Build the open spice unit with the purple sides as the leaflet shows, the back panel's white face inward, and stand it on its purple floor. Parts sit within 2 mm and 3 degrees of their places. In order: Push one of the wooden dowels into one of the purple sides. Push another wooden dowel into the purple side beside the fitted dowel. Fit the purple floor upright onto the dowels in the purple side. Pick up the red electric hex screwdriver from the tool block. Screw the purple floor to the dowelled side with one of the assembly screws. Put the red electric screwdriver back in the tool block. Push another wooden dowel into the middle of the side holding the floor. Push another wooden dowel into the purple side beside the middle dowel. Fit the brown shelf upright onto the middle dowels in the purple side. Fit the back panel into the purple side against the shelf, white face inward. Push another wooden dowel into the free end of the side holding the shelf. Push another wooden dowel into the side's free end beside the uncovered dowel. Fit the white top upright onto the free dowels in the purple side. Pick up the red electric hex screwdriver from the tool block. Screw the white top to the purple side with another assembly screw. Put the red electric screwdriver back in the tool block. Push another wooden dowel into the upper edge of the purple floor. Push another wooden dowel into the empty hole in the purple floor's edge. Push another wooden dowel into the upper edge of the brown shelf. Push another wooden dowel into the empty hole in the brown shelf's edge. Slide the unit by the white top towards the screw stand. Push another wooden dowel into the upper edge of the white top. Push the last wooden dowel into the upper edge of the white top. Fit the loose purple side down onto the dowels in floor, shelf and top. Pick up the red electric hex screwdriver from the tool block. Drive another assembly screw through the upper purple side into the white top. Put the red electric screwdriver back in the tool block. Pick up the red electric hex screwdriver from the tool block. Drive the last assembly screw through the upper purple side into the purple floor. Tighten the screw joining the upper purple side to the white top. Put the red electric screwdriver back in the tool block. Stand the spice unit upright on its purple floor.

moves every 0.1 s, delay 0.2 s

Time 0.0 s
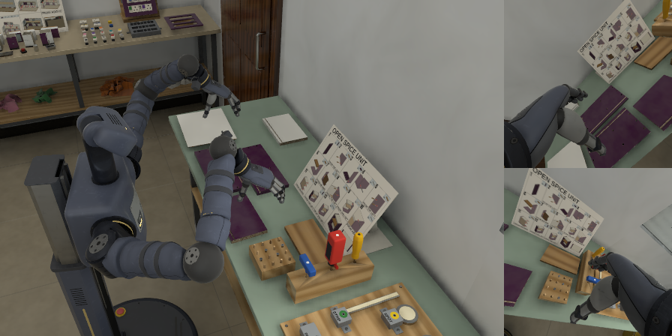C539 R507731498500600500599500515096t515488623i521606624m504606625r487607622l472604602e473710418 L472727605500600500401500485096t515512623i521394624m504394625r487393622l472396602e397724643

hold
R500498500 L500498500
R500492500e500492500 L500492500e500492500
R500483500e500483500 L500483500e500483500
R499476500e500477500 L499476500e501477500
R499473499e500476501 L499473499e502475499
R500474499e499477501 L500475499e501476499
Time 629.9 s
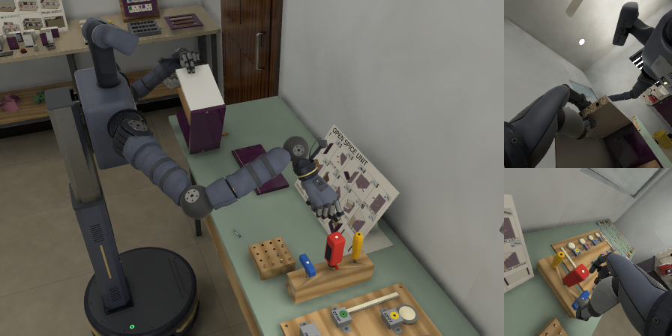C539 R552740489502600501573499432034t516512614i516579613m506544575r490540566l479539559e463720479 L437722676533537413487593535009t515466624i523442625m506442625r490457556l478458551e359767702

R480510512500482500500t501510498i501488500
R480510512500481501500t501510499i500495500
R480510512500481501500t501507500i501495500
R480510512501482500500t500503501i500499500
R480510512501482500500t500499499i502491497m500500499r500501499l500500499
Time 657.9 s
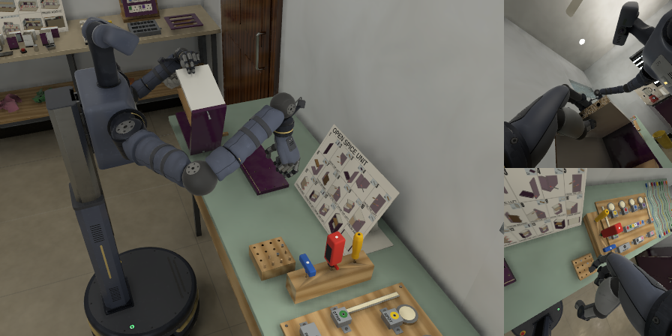C539 R522726525458587525567549443043t516507619i515586620m506544574r490540566l478539560e466700482 L437722676533537413487593535009t515467624i524443625m507443625r490457556l478458551e359767702

R536508463491510490500e504498504
R536508464491510490500e506497506
R537508464491509490500e508499508
R537509464491509490500e510500510
R537509464491510490500e510500512
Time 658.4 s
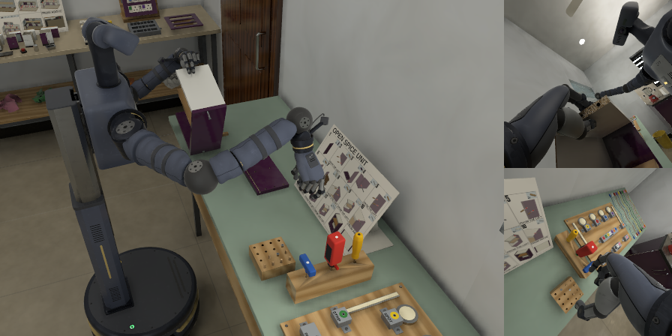C539 R542729504478596517560527425043t516507619i515586620m506544574r490540566l478539560e467700483 L437722676533537413487593535009t515467624i524443625m507443625r490457556l478458551e359767702

R536509464491510490500e513503515
R533513469492508491500
R527518475494506493500
R516523486496504495500
R506525496
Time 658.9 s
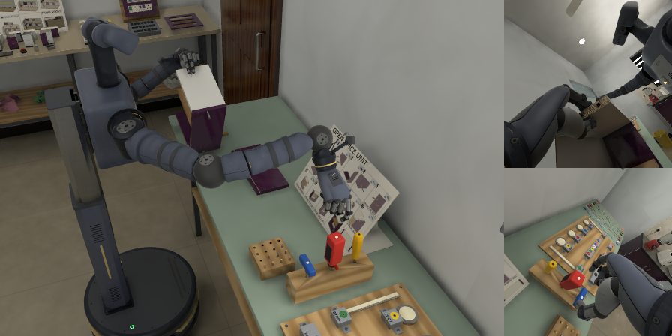C539 R562734485496600504549506413043t516507619i515586620m506544574r490540566l478539560e473701490 L437722676533537413487593535009t515467624i524443625m507443625r490457556l478458551e359766702

R501517500
hold
hold
R500500501
hold
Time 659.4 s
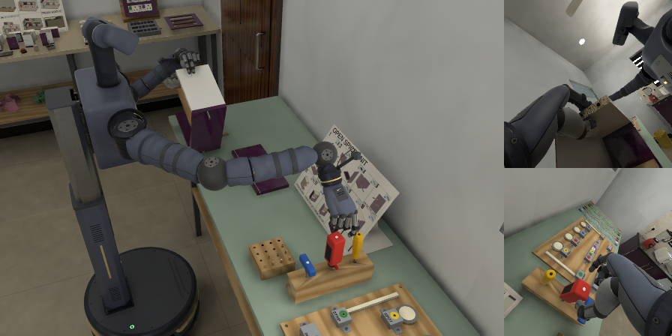C539 R566743481500600501546501411043t516507619i515586620m506544574r490540566l478539560e474704492 L437722676533537413487593535009t515467624i524443625m507443625r490457556l478458551e359766702

Rt500498502i500503502m500500505r500500501
Rt500492504i502509505m499501521r500496511l501499504
Rt500486505i504515505m498522542r498511540l501500525
Rt500485503i505511503m498555545r497541553l497524546
Rt500489500i504509499m499554529r497569540l492559540
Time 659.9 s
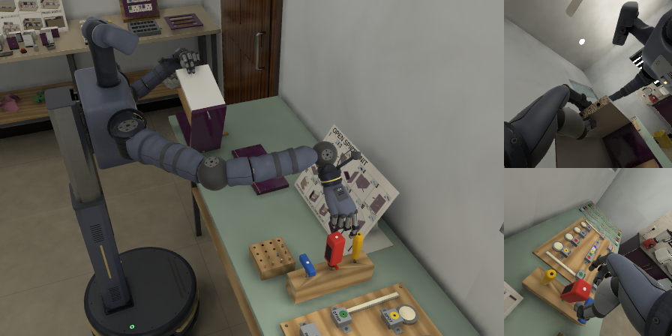C539 R567744481500600501546501411051t516502622i516594624m506543588r490537573l479538562e474704492 L437722676533537413487593535009t515467624i524443625m507443625r490457556l478458551e359766702

Rm500541509r499557516l492563517
Ri501503499m500518499r501525501l496539498
Rm500508499r500509498l500515494
Rt499504501i500497500m500496499r500498499l501493503
R499500499t499511501i500488500m500487500r500490499
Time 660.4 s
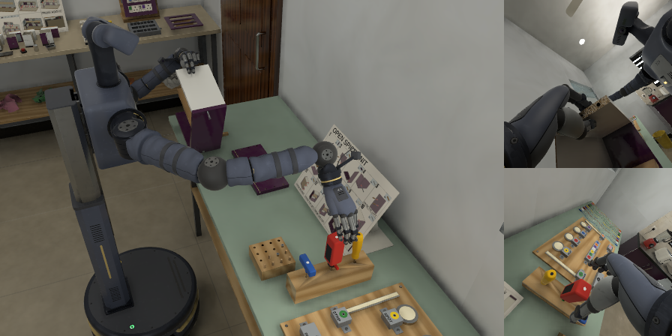C539 R567744481500600501546501411096t516488623i521604625m504604625r488603622l472600605e474704492 L437722676533537413487593535009t515467624i524443625m507443625r490457556l478458551e359766702

R499501499t500514501i500489500m500487500r500488500l500491504
R499502499t500513500i501492499m500488500r500488500l500496502
R499502499t500505500m500495500r500494500l500497501
R499502499t500505500i500495500m500496500r500495500
Rt500513500i500492500m500497500r500498500
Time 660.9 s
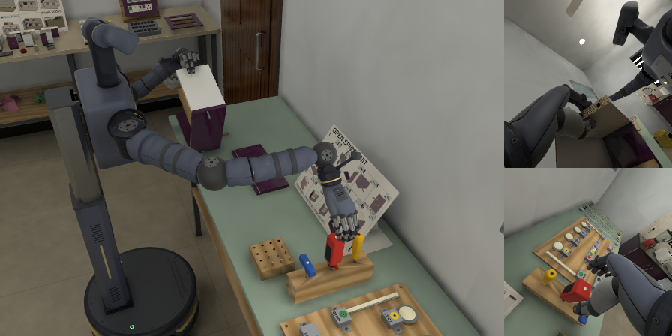C539 R566744481500600501546501411072t515503624i521591625m504590625r488590621l472590609e474705491 L437722676533537413487593535009t515467624i524443625m507443625r490457556l478458551e359766702

R499501499t500503500i500497500m500498500
R499502499t500511500i500494500m500496500
R499502499t500495500i500502500m500500501
R499502499m500501500
hold
